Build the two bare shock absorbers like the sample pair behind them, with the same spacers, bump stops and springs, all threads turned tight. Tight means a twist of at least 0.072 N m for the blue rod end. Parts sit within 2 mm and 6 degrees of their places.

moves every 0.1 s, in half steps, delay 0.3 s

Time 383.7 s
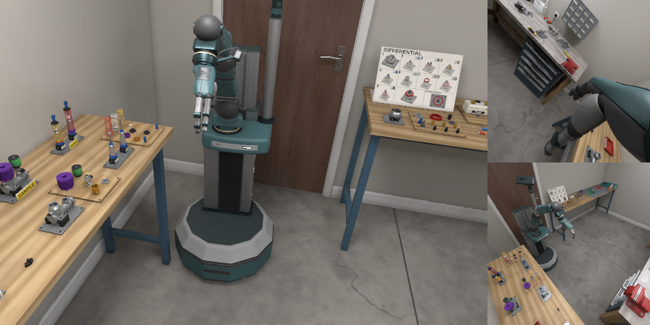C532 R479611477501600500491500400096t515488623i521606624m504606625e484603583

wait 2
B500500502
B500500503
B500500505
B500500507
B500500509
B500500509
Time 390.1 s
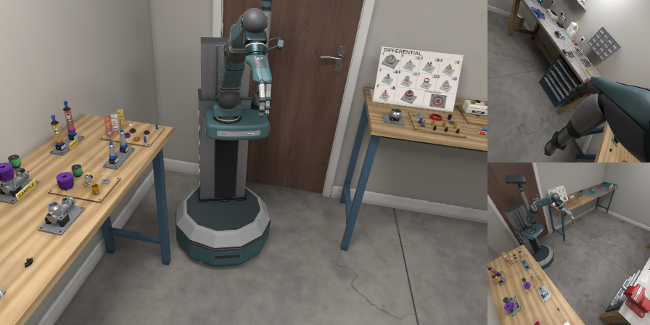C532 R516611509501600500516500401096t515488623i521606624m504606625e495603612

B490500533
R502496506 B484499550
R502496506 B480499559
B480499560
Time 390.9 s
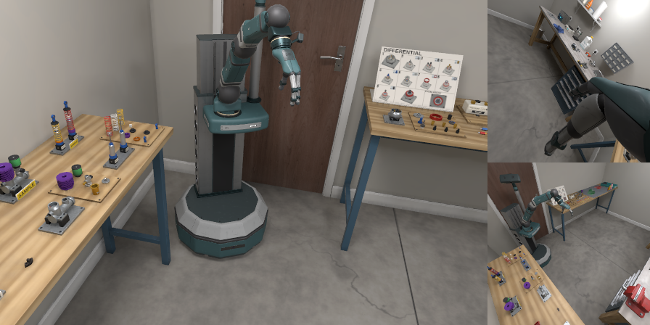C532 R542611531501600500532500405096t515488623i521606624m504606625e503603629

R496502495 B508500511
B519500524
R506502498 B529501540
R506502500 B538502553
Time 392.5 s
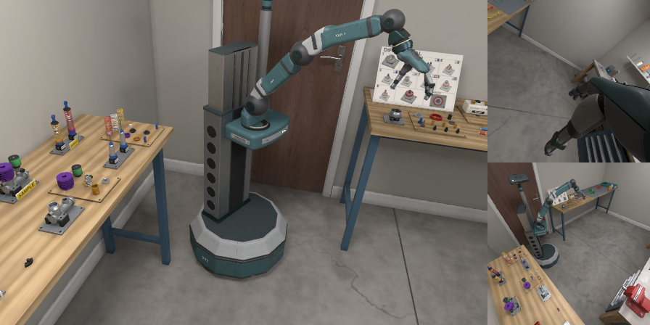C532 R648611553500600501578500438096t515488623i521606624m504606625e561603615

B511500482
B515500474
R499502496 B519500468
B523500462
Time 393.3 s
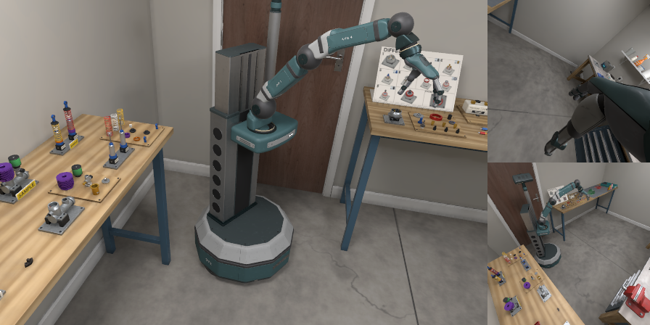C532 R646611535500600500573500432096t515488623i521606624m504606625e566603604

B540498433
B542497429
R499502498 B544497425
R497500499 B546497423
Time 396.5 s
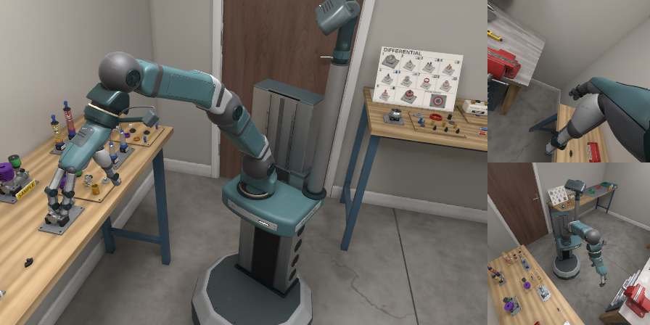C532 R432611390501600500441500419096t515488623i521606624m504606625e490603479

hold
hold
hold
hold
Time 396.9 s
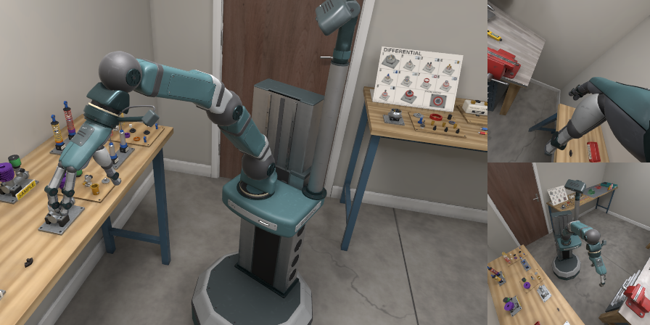C532 R432611391501600500441500419096t515488623i521606624m504606625e490603479

B500500500
Ri498500500m500487500
Ri496500500m500461491
Ri495500500m501444468
Rm502455454
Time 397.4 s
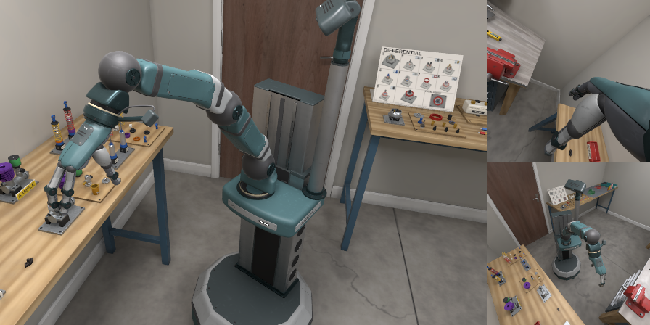C532 R431611391501600500441500419096t515488623i521606624m504606625e490603479

Ri498500500m502478461
hold
hold
Rm500500498
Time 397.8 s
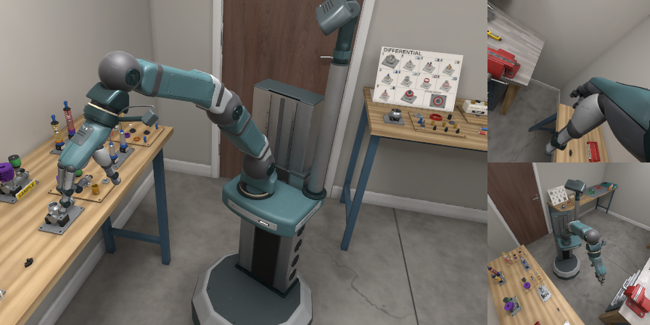C532 R431611391501600500441500419072t515488623i516604624m505546587e490603479

R494502502500502500500t500509501i500491501
R484504508500504500500t500511501i500489501
R470508516497508499500t500513501i500487500
R458514524497512499500t500511496i500487490
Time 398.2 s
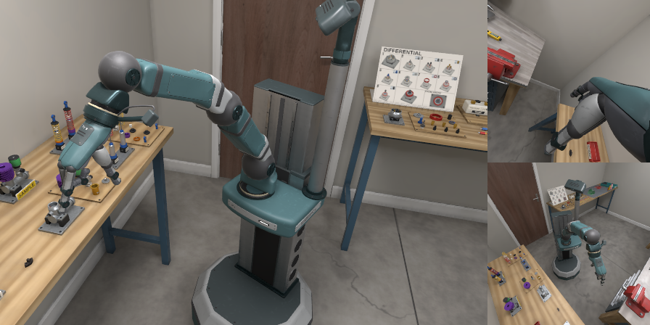C532 R431611391501600500441500419071t515488623i516605624m506543575e490603479

R444518533497518497500t500512490i500486484
R423522548495524497500t500513483i500489485
R407526562495528497500t501510486i501490492
R400528575493530498500t501511491i501491497
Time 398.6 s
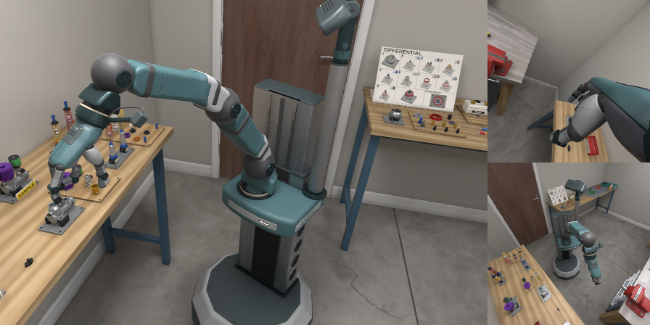C532 R424613395501600498435500424044t516505623i516584620m506544575e489602481

R400532581493532498500t500504498i501497498m500500499
R405528590493532498500t500502499i500498500m500500499
R410526597493530498500t500502500m499500500
R415526601494530500500t500503500i500498501m500500501
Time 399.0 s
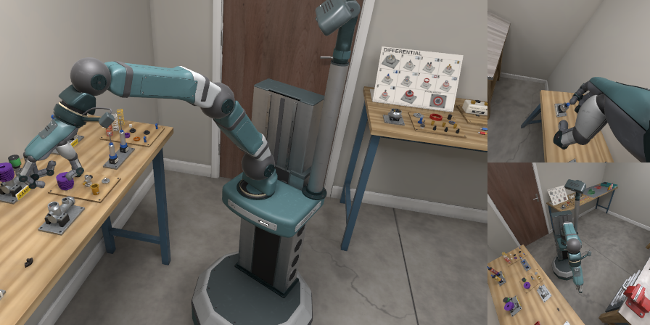C532 R404619408503600493420498440023t517520607i517572608m506544574e485601487

R421524606493532498500t500503500i500499500
R425522611493532498500t500505499i501493498m500500499
R431522615494530500500t500501500i500499500m500500499
R438522619494530500500i500501500m501500500
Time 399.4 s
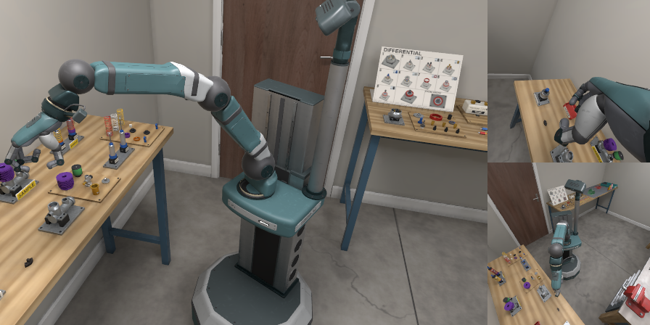C532 R385625428502599487408497461020t516522607i517570608m506543574e482600494

R445520621494532500500m500500501
R453520625492532501500
R460518629492532501500
R467516631494532500500
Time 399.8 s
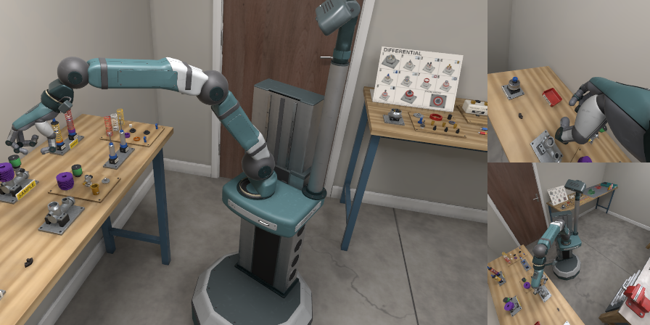C532 R371630452500598481401497484017t516524607i517569608m507543574e480599502

R473516631494532502500
R482514632492532502500
R489512634492532502500
R496512634494532502500
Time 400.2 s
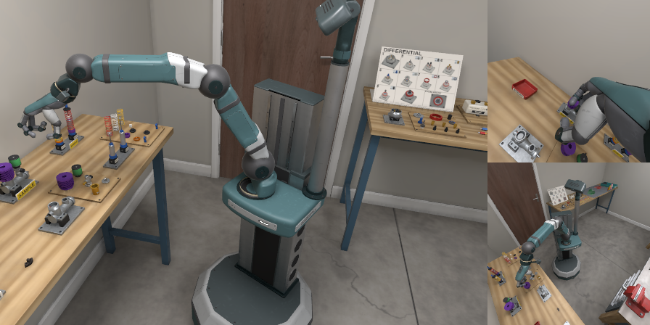C532 R363634479494597476400496509018t516524607i517570607m506543574e481597510

R504512635494532502500
R515510634494532502500
R520508632494532502500
R529510632492532502500
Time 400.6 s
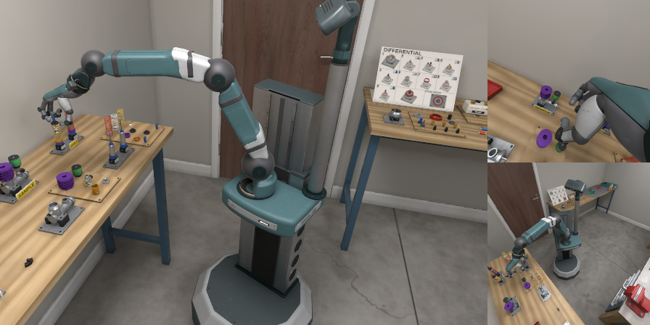C532 R360637507486595472406496533018t516524607i517570607m506543574e484595518

R536510629493532504500
R544510629493532504500
R551512624493532504500
R559514622493532504500
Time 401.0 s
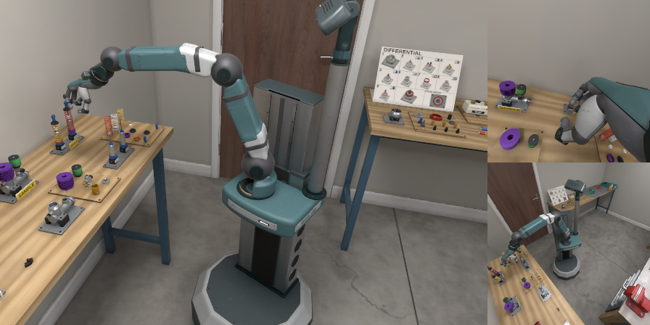C532 R365639535477593471417497556018t516524607i517570607m506543574e490592523

R566520617495532504500
R572530611495532504500
R575542602493532504500
R574558589496530506500
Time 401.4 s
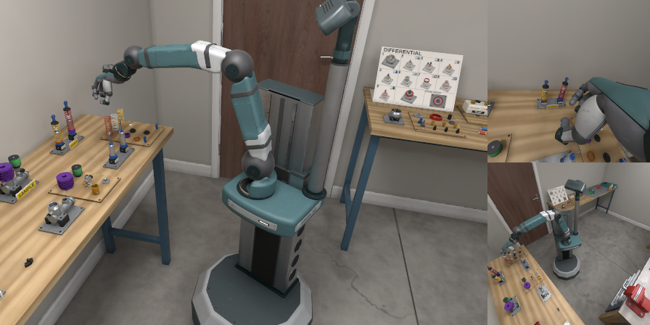C532 R376642561467590473433498574018t516524607i517570607m506543574e497590527

R567576577497526505500
R555594560497520503500
R541604541498514501500
R527600525500508500500
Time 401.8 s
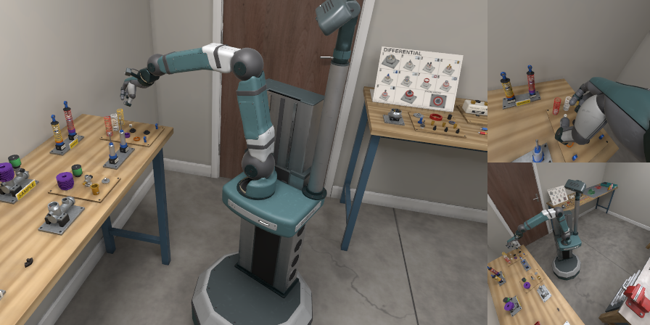C532 R391652581457588478452499588018t516524607i517570607m506543574e505589527

R518588515500506500500
R509570510
R504552505
R503534501
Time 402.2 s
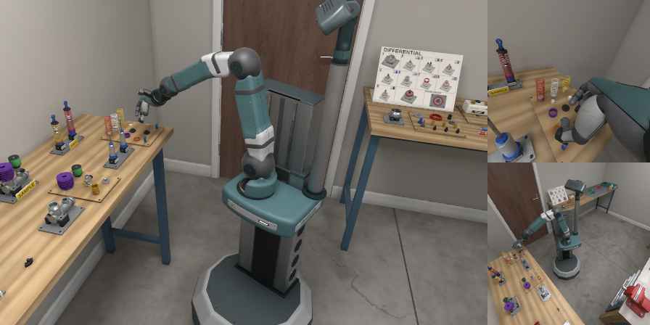C532 R398674589454587480461500592018t516524607i517570607m506543574e503589530

R503522501
hold
R500502500
hold
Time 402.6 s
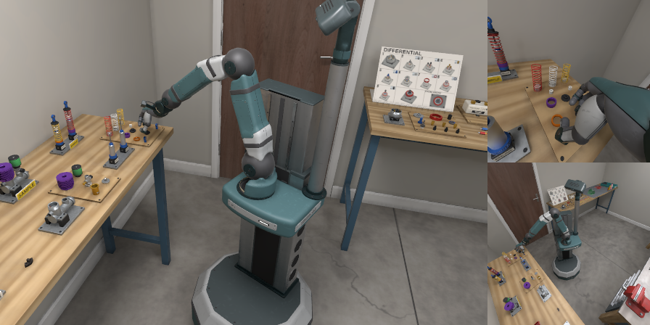C532 R399684590454587481461500592018t516524607i517570607m506543574e498591533

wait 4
R496506499
R491514497500498500500
R485526494
R480536492500496500500
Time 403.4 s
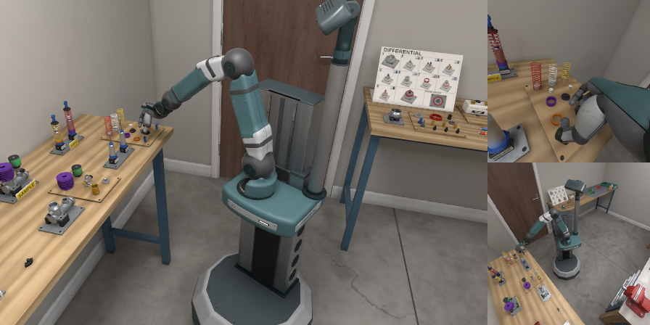C532 R399685590454587481461500592018t516524607i517570607m506543574e498591534

R482536491
R487530494500498500500
R492520496
R496512499t501505499i500495500
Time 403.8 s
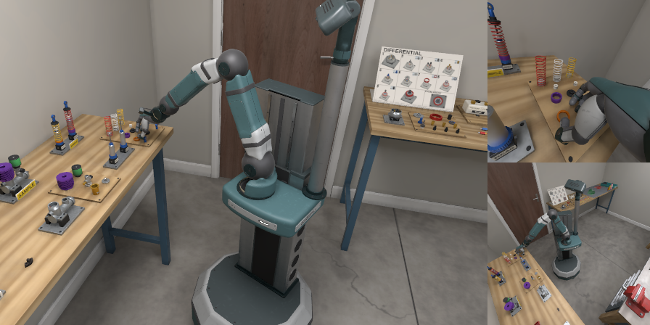C532 R396691588455587480459500591018t516524607i517570607m506543574e493593536

R497508499
R500504500t501504500i501495500
Rt500499500i500499500
Rt500500499i501497499m500500499
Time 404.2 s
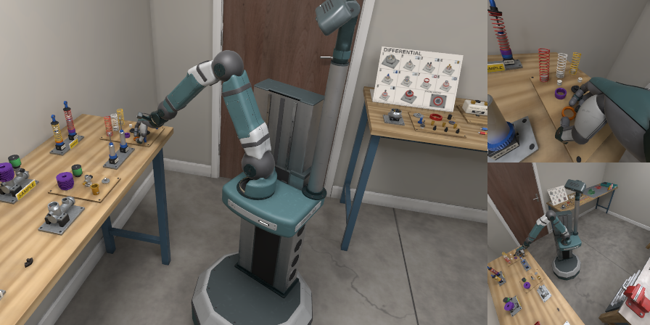C532 R394696588455587479459500591015t517526606i517567608m506543574e490594538

Rt500504498i501495498m500500497
Rt500506498i501494497
Rm500500497
Rt500507498i501492497m500500497
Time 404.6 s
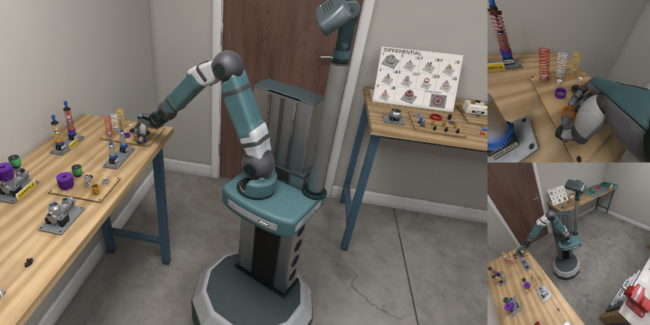C532 R394696588455587479459500591013t517526606i518565608m506543574e490594538

Rt500505498i501494498m500500497
Rt500503499i500496499m500500497
R500500500m500500497
R500492500m500500497
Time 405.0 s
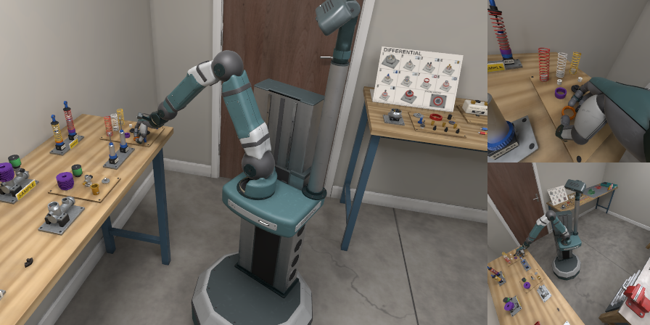C532 R394696588455587479459500591013t517527606i518566608m506544570e490594538

R500478500
R500456500m500501498
R499436498
R498414494500498500500
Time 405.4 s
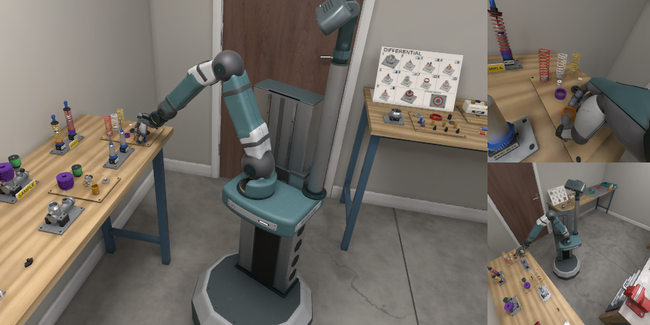C532 R394694588455587479459500591013t517527607i517566608m506544566e490594538

R498402486
R494402468500494500500
R488408451500490500500
R483418436500486500500
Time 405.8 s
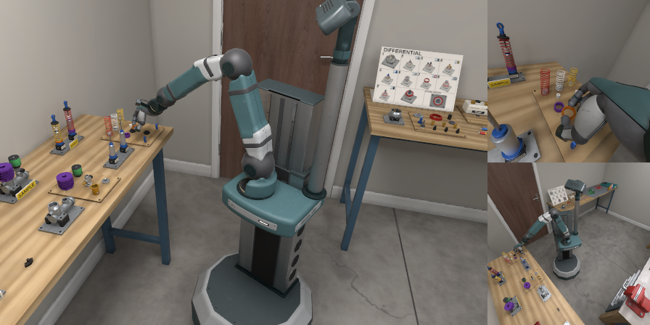C532 R394679587455587479458500591013t517527607i517566608m506545564e497591534

R481430424500484500500i501495498
R480444412500482500500t500504498m500500499
R475456405500480500500t500505498i501494498
R475476399498480501500i501493497
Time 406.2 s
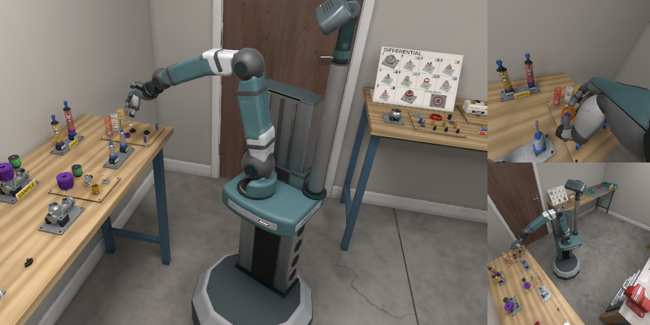C532 R392660576456587476451500587013t517527607i517566608m506545564e505588527

R475494399498480501500t500506497
R478518413500482500500t500507497i501492497m500501499
R482538432500486500500
R490560457500492500500t500506497i501493497
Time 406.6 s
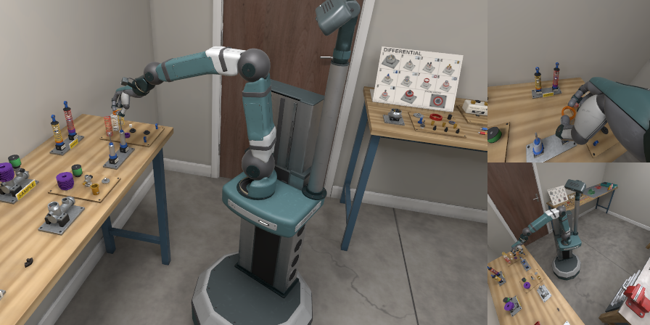C532 R387652555460587470439500579013t517527607i517566608m506545564e510588523

R494570477500496500500t500505498i501494497
R497568490t500502498i501496498
R499558496m500499501
R501540497m500499502
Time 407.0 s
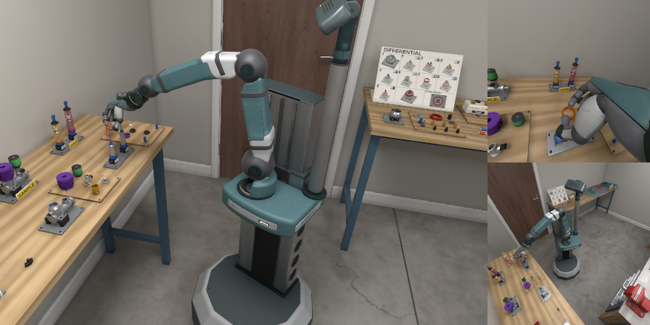C532 R385662543463587466432500573014t517527607i517566608m506546563e507588522

R500524500t499502499
R500510500
hold
hold
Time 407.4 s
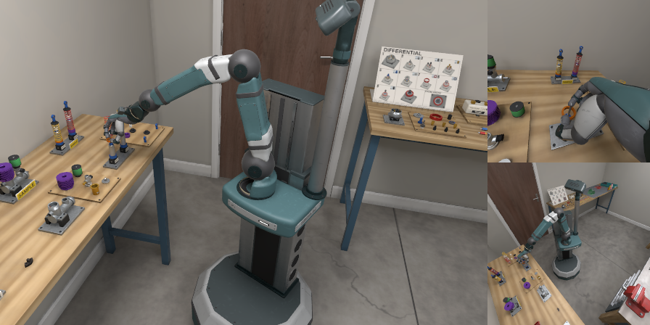C532 R384672542464587466431500573013t518527606i518566608m506545564e503589523

hold
R501506502
R501512502501500502500
R499520503
R500528500
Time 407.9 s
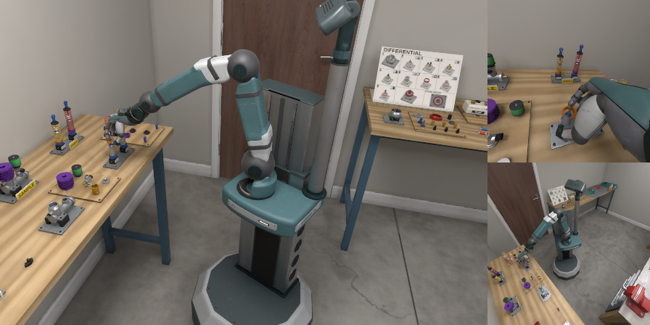C532 R384673542464587466432500573013t517527607i518566608m506545565e502589524

R500536500
R500542500
R500540500
R500532500
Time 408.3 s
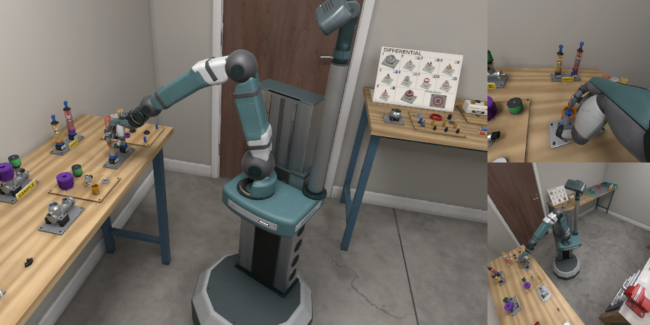C532 R384677543463586466432499573013t517527607i518566608m506545565e500589524

R500520500
R500512500
hold
Rt500503498
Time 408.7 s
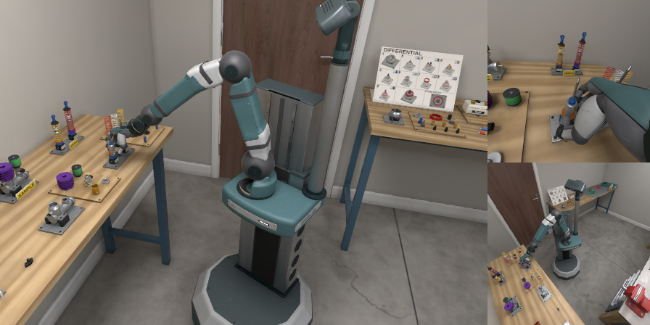C532 R384686543463586466432499573013t517527607i518566608m506545565e496591525

Rt500504498i500495498
Ri501494498m500500499
Rt500505498i501494498
Rt501502502i500498505
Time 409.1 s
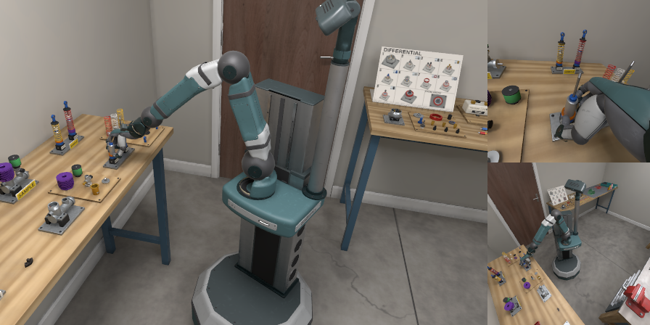C532 R384687543463586466432499573013t517527607i518566608m506545565e495591525

Rt502492512i497512515m500500503
Rt497476518i497530517m500500506
R500502500t497465513i499536508m500500506
Rt499474505m500500506
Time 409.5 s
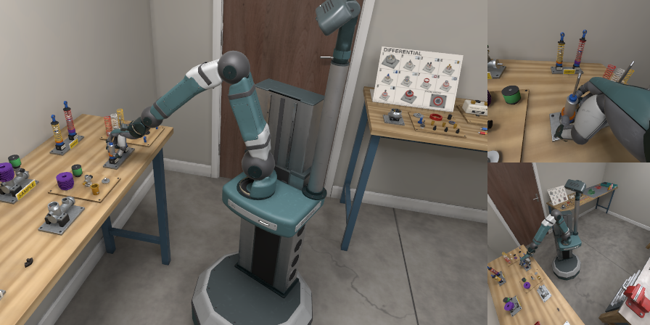C532 R384687543463586466432499573013t518527608i517566612m506545564e495591525

Rt500484499m500499505
Ri500504500
Rt499496499i500502500
Rt499498499
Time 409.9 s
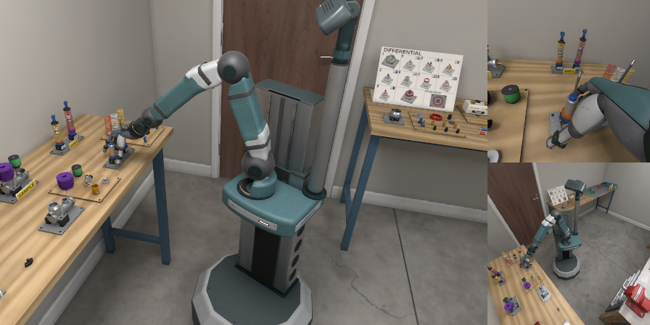C532 R384687543463586466432499573065t516494625i515603624m506544572e495591525

hold
Rt500502501i500496501
R500492500t500514502i500488502
R500480500t500516501i500487501
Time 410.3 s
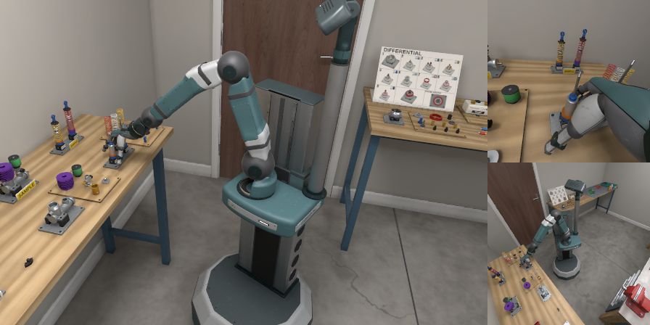C532 R384687543463586466432499573071t515489623i515606624m506543574e495591525

R500458500t500513500i500487500
R500436500t500509500i500489500
R501416508t500513500i500488500
R500404519502502499500t500514500i500488500
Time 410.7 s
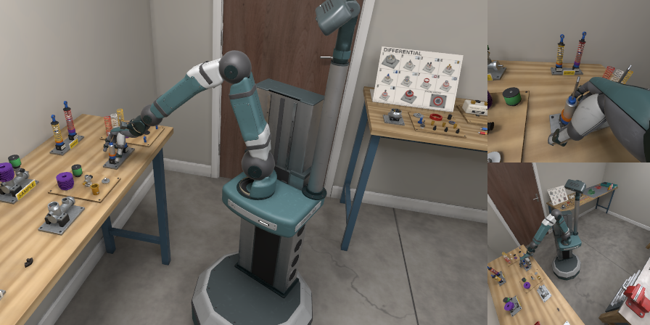C532 R384684543463586466432499573051t515502625i515592625m506543574e496590525

R502406539501506497500t500511500i500488500
R502412558501510497500t500508500i500495500
R500428578501512497500t500501500i500496500
R501446592503514495500t500502500
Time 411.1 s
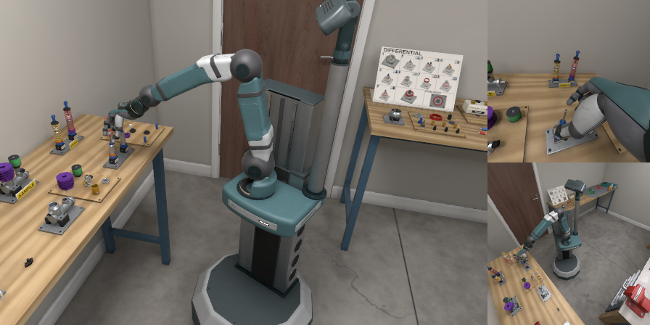C532 R384665546463587467433499574029t515516625i515577625m506543574e504588523

R502468602503516495500t500502499i500495499
R504488608503516497500t500502500i500499500
R503516606503514497500t500504499i500496499
R503540600503512495500t499500500i500501500
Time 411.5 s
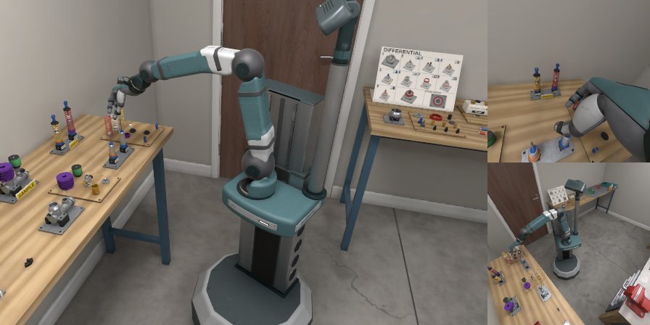C532 R385651563462588472440500580022t515521625i516572625m506543574e505588525

R503566585503510495500t500499500
R503584568501508497500
R504592545502506499500
R502592527
